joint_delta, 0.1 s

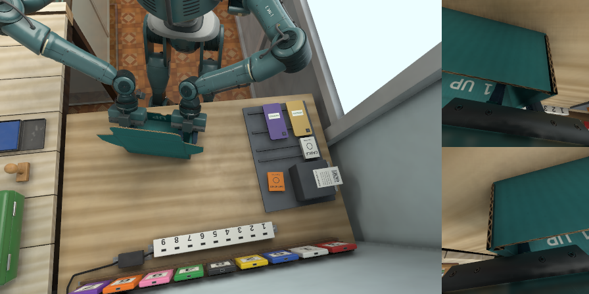R joints 103 26 -129 114 -134 60 -72, 494 -108 20, 58 0 -82, 1 100 0, 9. L joints 104 24 -128 114 -135 61 -71, 494 91 31, 60 -1 -80, 2 100 0, 35. Torso joints 393. Base. Camera 761 161 836, -32 6 -95, -9 99 9

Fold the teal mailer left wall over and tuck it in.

R485496494501457510528491 L500501500497504496495499 B500500500
